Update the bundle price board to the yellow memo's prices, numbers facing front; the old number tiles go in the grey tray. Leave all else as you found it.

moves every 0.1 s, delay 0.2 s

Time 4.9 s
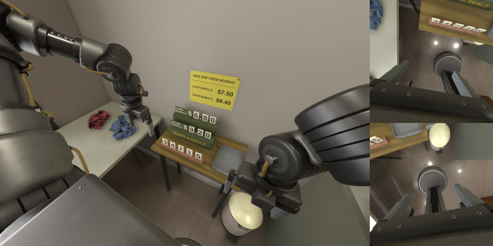C540 R543595281500600500587500450110e602509273 L451597353500600500587500450110e401499329

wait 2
L499499500
L497499502500500499500
L495498503501499498500
L493497505501499497500
L491496506501499496500e484504491
L490497507501499495500e482505489
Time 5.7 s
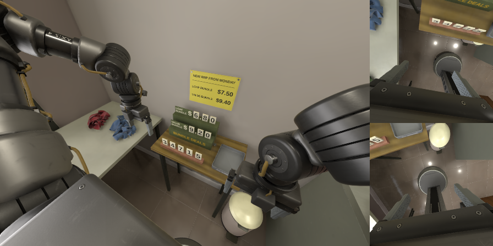C540 R543595281500600500587500450110e602509273 L449596355502600501587498451110e397500327

L489497507502499494500e478508488
L488497508502500493500e475512487
L487498509502500492500e474515486
L487500509501500491500e473519486
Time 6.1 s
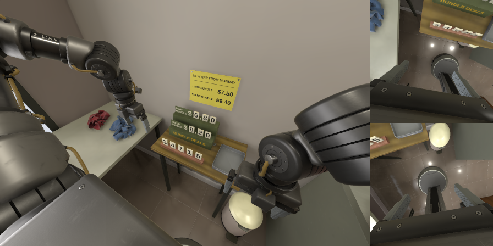C540 R543596281500600500587500450110e602509273 L445595358511599503587492451110e389503323

L488501508502500490500e472523486
L490503508502501489500e472527487
L492506508502503488500e473531488
L495508509502504487500
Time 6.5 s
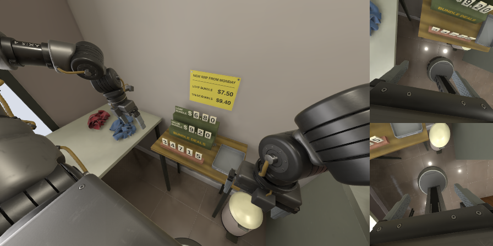C540 R543595281500600500587500450110e602509273 L440595361523597505585483451110e377512317

L499510509503505487500
L504511509503506487500e480542496
L510513508504508486500e484545499
L516514509504510485500e488549503
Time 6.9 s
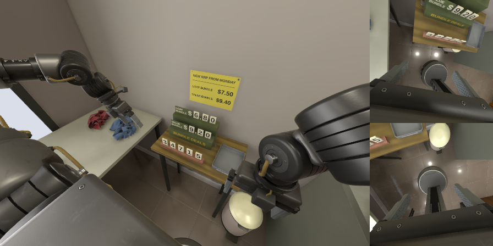C540 R543595281500600500587500450110e602509273 L439599365542591506577468444110e368527314

L523515509505512485500e495548508
L530514509506513485500e503548513
L537512509507515486500
L544509509508517486500
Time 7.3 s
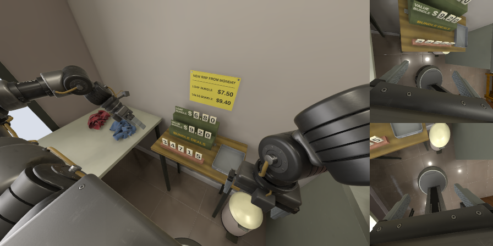C540 R543595281500600500587500450110e602509273 L448605368561579503559458431110e366547317

L550507508509518487500e520538528
L555503507510519488500e526531530
L558498506511520489500e532524534
L561496504512521490500e537518536
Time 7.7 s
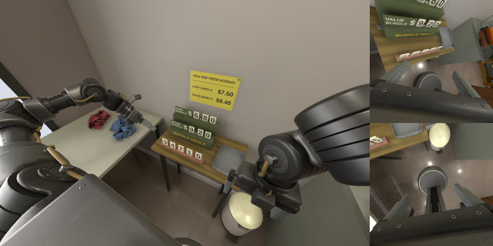C540 R543595281500600500587500450110e602509273 L467608371574567495531458415110e374562327

L563496502512521492500e543512538
L562498499512521495500e547505538
L561498497512521498500e551497537
L558497496513521500500e554488536
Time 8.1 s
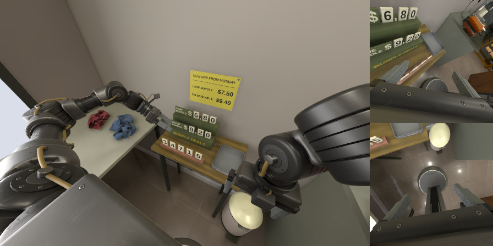C540 R543595281500600500587500450110e602509273 L491607372578560482500471404110e390568342

L554496495513520503500e555480531
L548499494513520506500e556472526
L539503495513518509500e554466522
L528507497512516512500e552465516
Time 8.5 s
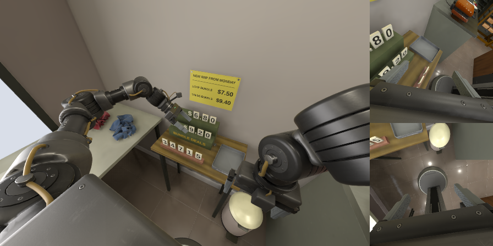C540 R543595281500600500587500450110e602509273 L513606370569567471472487405110e412560355

L518508500512514514500e548462511
L510508504512512515500e545461506
L504502510513511515500e541460502
L499498514513509515500e539460498
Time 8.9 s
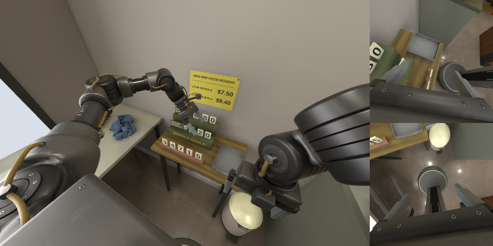C540 R543595281500600500587500450110e602509273 L521609370552580471456496410110e432546360

L496494518513507515500e536461495
L492491520513505515500e531462492
L488488521512504514500e527464490
L482487521510501513500e521469490
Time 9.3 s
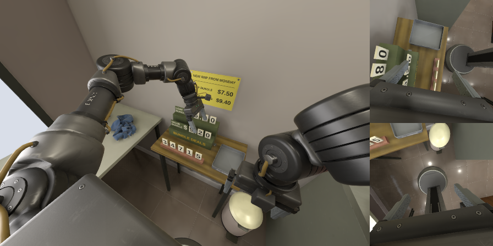C540 R543595281500600500587500450110e602509273 L521608376531593481446501416110e446530358

L478487520508498512500e515474490
L475487518507496512500e511478491
L475488515505495511500e508482492
L477490512504494509500e506484493
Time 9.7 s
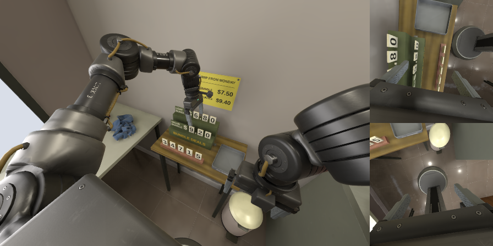C540 R543595281500600500587500450110e602509273 L514603385514599493445502416110e453519355

L480492509503494507500
L483493507502495506500
L488495504501497504500
L494498502501498502500
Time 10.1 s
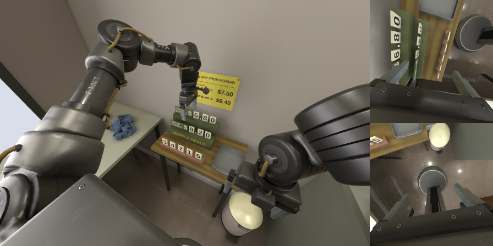C540 R543595281500600500587500450110e602509273 L504599389502600499452500412110e454514352

hold
hold
hold
B507500500
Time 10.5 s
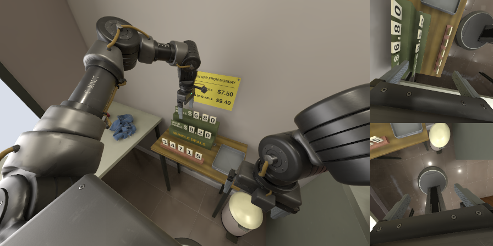C540 R543595281500600500587500450110e602509273 L502598390500600500454500411110e454514352

B521500500
B536500500
B545500500
B544500500
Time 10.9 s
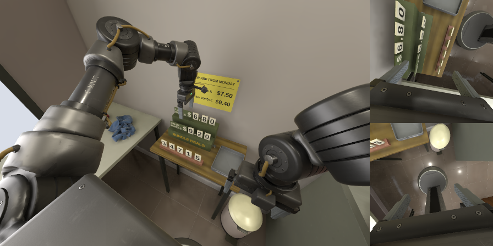C540 R544595281501600501587500450110e603509275 L503597391501600501454501411110e455514354

L501501502 B534500500
L497496496500500500500 B518500500
hold
hold
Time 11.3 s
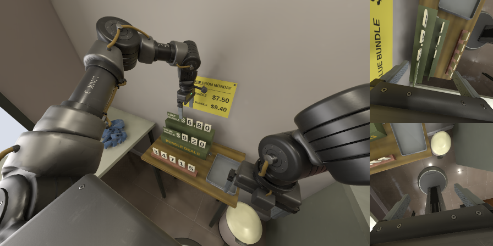C541 R542596279499600499587500450110e599509268 L501599388499600499454499411110e451514347

hold
L497498494
hold
hold
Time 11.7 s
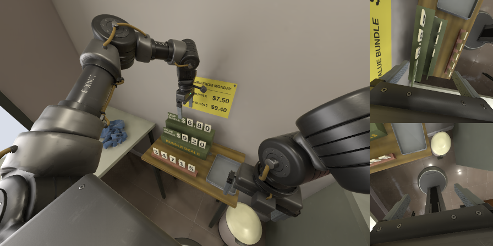C540 R544595281501600501587500450110e604509276 L503596391501600501454501411110e456514355

hold
hold
hold
hold
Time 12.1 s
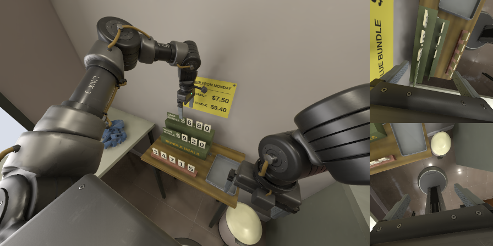C540 R543596280500600499587500450110e601509272 L502599390500600499454499411110e454514350

L503507505500500500460
L508517515500500500460
L511527521500500500460
L511529522
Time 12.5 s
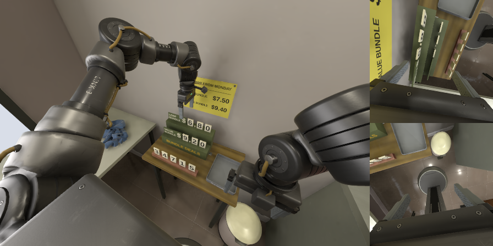C540 R543595281500600500587500450110e602509274 L504601392500600500454500411110e457516353

L509526517500500500460e522527506
L506520511501500500460e515522505
L503512506501500500460e507513503
L501505503501500500460
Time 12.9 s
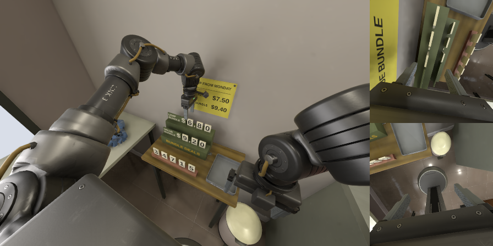C540 R543595281500600500587500450110e602509273 L507611399500600500454500411067e465526355

L500500501500500500469
hold
hold
hold
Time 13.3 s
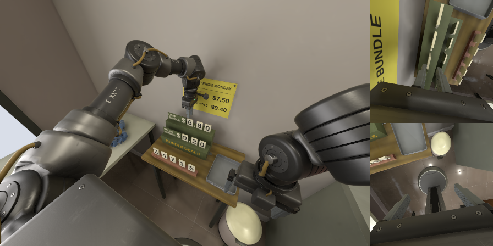C540 R543595281500600500587500450110e602509273 L507612400500600500454500411022e466527355

hold
hold
L502507503
L504515506
L504523505
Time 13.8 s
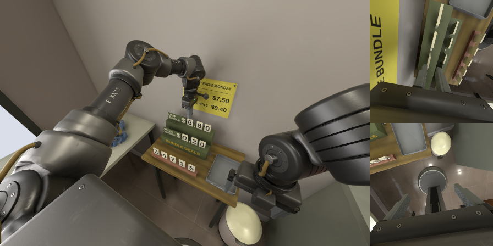C540 R543595281500600500587500450110e602509273 L508613400500600500454500411022e466527355

L502525503500500500492
L500524500
L499520500
L499511499
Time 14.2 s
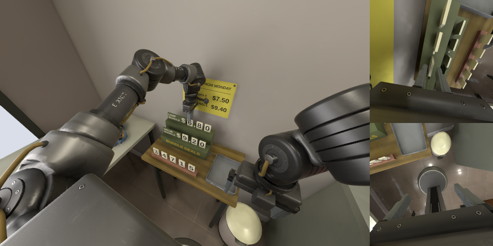C540 R543595281500600500587500450110e602509273 L509623401500600500454499411014e469534356

L500504500
hold
L500500500500500500492
hold
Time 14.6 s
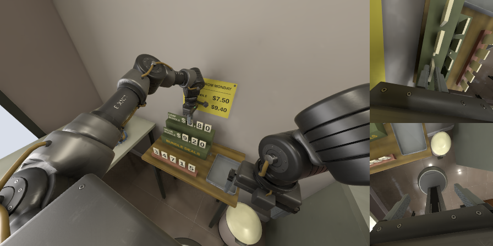C540 R543595281500600500587500450110e602509273 L509625402500600500454500411014e469536357

hold
hold
L500491499
L500482499
L500475499
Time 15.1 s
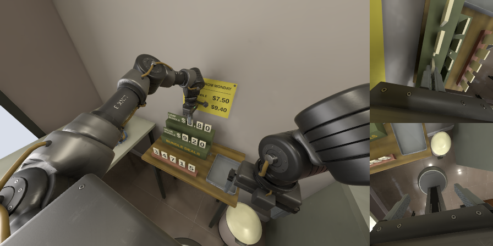C540 R543595281500600500587500450110e602509273 L509624401500600500454500411005e468536357

L500474497
L501478492
L503485485
L506494474
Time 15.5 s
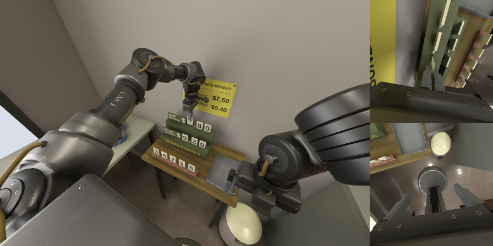C540 R543595281500600500587500450110e602509273 L509616401500600500454500411005e467529356

L508501463
L512509455502500499500
L516515451503501498500
L520520452505501497500
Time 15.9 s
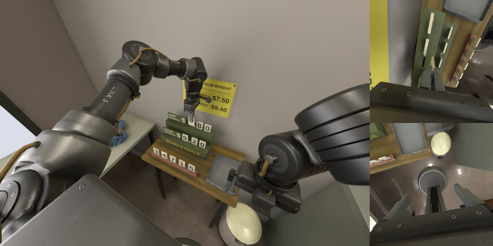C540 R543595281500600500587500450110e602509273 L511614389500600500454500411005e461527356

L524522455507501496500
L529522460509501495500
L533522465510501494500
L536522469511501494500e530513497
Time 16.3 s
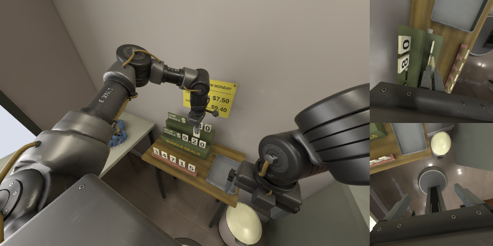C540 R543595281500600500587500450110e602509273 L520622371505599509453510412005e461531357

L539521472512501493500e536512494
L541520476513501493500e541514491
L543520478513501493500e546516487
L544520479512502493500e547518484
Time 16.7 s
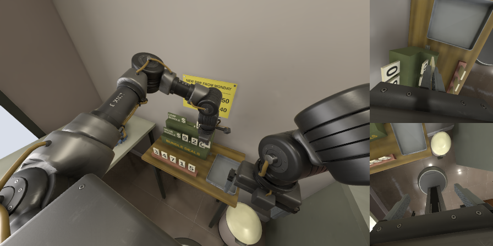C540 R543595281500600500587500450110e602509273 L536632358515595527454531417005e475537355

L545520480512502493500e549520480
L546520481512501493500
L546520482511501493500
L544520483510501494500
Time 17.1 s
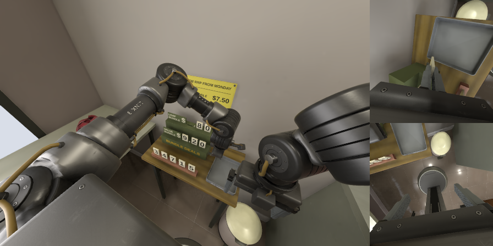C540 R543595281500600500587500450110e602509273 L552639351523589540456546423005e495545347

L540520485509501495500
L530517488507501496500
L519514493504500497500
L509508497502500499500
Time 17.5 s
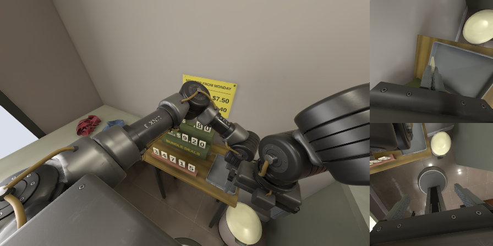C540 R543595281500600500587500450110e602509273 L569647344530581551459559430005e509555337

hold
hold
hold
hold
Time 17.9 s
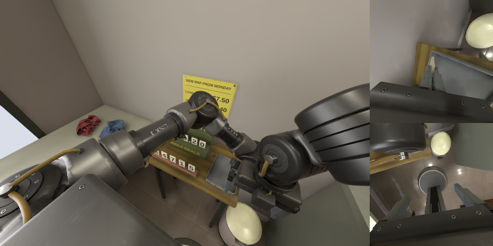C540 R543595281500600500587500450110e602509273 L572650343531579553460561432005e512557335

L500506501
L500512501
L500516501
L500515501500500499500e495518503
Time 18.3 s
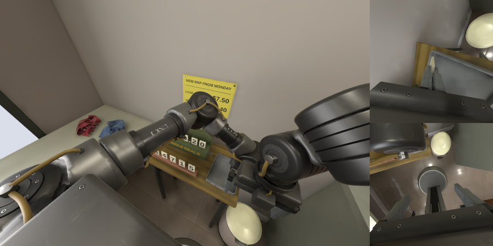C540 R543595281500600500587500450110e602509273 L572652343531579553459561432005e511559335

L500515500e494520503
L499513500500500500540e495518502
L500508500500500500540e498510500
L500503499500500500540e499505500
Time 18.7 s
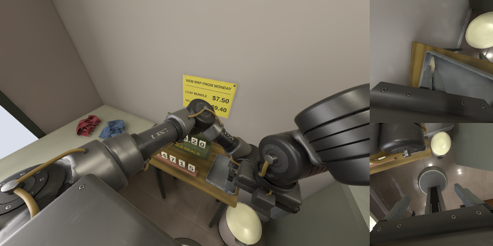C540 R543595281500600500587500450110e602509273 L572658343531579553460561432016e510566335

L500500500500500500527
hold
hold
hold
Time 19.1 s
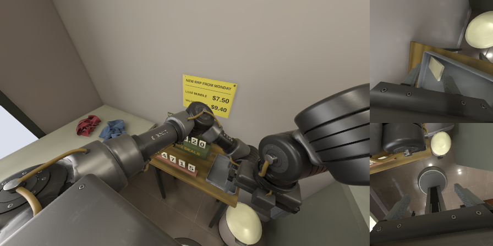C540 R543595281500600500587500450110e602509273 L572659343531579553460561432050e510567336

hold
L497502494
L494504488
L492505485
L491503485
L492497487
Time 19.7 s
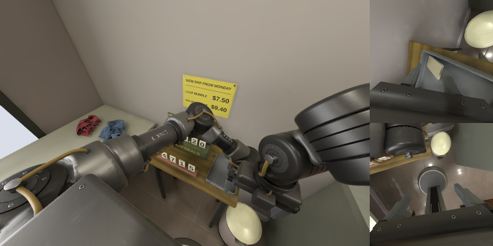C540 R543595281500600500587500450110e602509273 L571660340531579553460561432050e510569335

L493491490
L491488496
L485488500499500501500
L473488506497500502500e483484518
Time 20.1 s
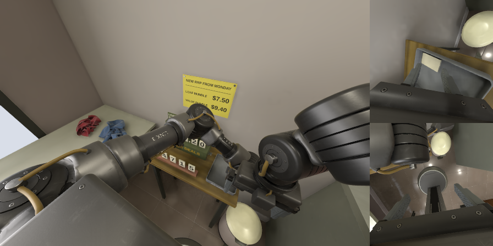C540 R543595281500600500587500450110e602509273 L567658336531579553460561432050e510568336

L462487510495499503472
L452487513493499504500
L449487513492499505500
L446488514491499505500
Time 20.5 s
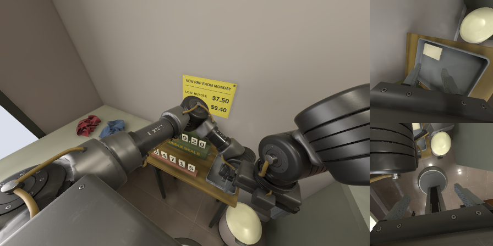C540 R543595281500600500587500450110e602509273 L556653338529582549459557429049e500562344

L446488514491499505500e449480528
L447489513490499506500e446483524
L447490512490499507500e444484520
Re500499501 L447491512489499507500e441487517
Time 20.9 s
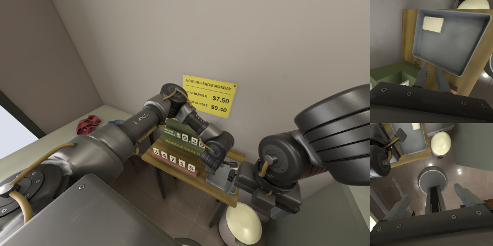C540 R543595281500600500587500450110e602509273 L535648344523589539456546423022e480554355

L447494512488499507500e442489513
L447496511487499507500e440490509
L449493511488499507500
L448495509487499507500
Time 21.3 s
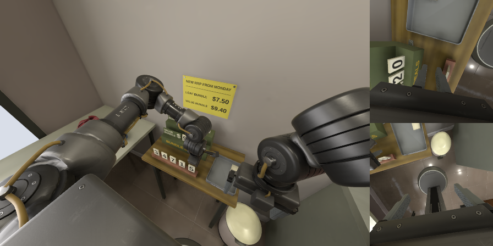C540 R543595280500600500587500450110e602509273 L514645348514596525454529416022e457550361

L449497508487499507500
L452498508489499506500
L458500507491499505500
L470503504494499503500
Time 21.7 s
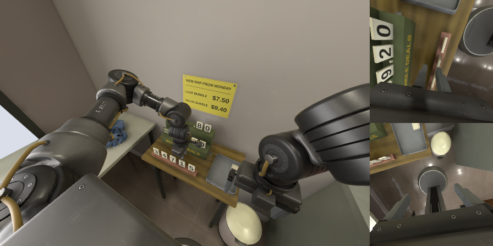C540 R543595281500600500587500450110e602509273 L491643353504600507453508412022e436548361

L482506502496499502500
L492504501
hold
hold
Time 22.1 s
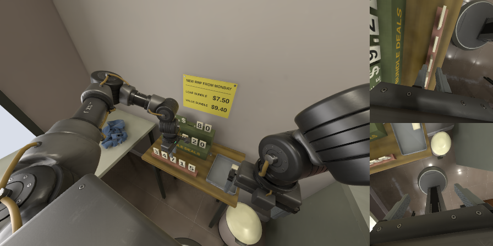C540 R543595281500600500587500450110e602509273 L482645354501600500454500411022e428549360

hold
hold
hold
L501500500
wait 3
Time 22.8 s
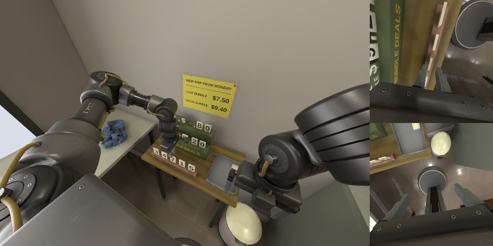C540 R543595281500600500587500450110e602509273 L482645354501600500454500411022e428549360

L501507501
L502515503
L502521503500501501500e509510502
L501522501500500501492
L500521500500500500500
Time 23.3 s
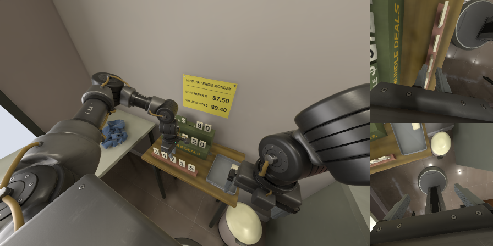C540 R543595281500600500587500450110e602509273 L483650355500600500453500411022e430552360

L500518499
L500511500
hold
L500500500
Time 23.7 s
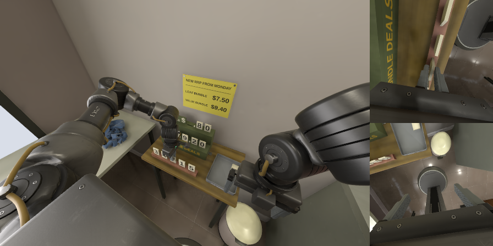C540 R543595281500600500587500450110e602509273 L483656355500600500454500411014e431556360

L500499500500500500492
hold
hold
hold
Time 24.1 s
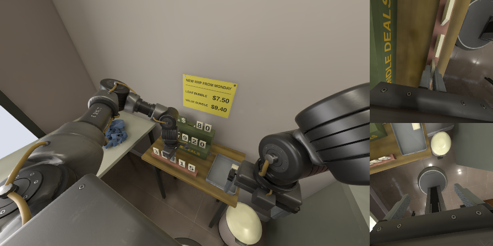C540 R543595281500600500587500450110e602509273 L483657355500600500454500411005e431556360

L500491500
L500482500
L501476500
L502476502
L506474510
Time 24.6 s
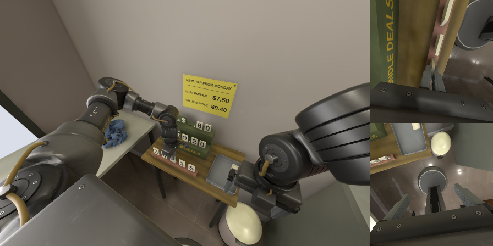C540 R543595281500600500587500450110e602509273 L483651355500600500453500411005e430553360

L510471520
L515466529e510476500
L518462534e514474500
L520460537e519471499
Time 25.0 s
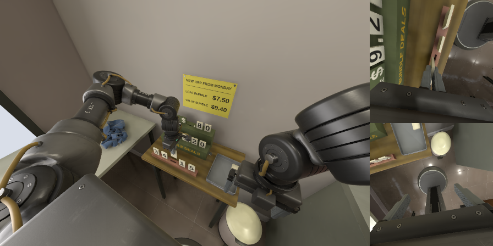C540 R543595281500600500587500450110e602509273 L486642360500600500454500411005e431545360

L520461536e524467497
L520462537e527469496
L521465537e529476496
L522474539e534488498
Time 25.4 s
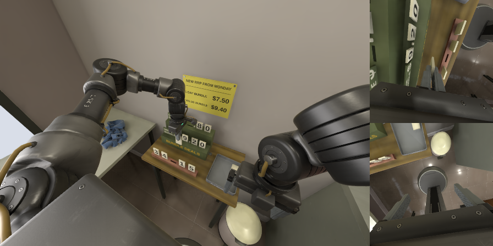C540 R543595281500600500587500450110e602509273 L493626375500600500453500411005e440533359

L524483542e541495498
L524492542e546501497
L523498539e549507496
L517503529e539509496
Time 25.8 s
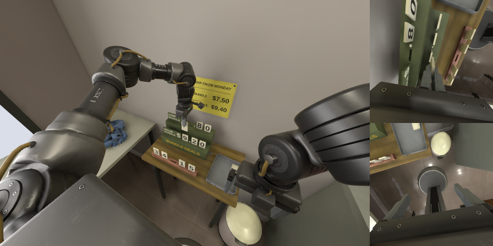C540 R543595281500600500587500450110e602509273 L503617391500600499453500411005e456530358

L511505518
L504505508
hold
L499501501501500500500
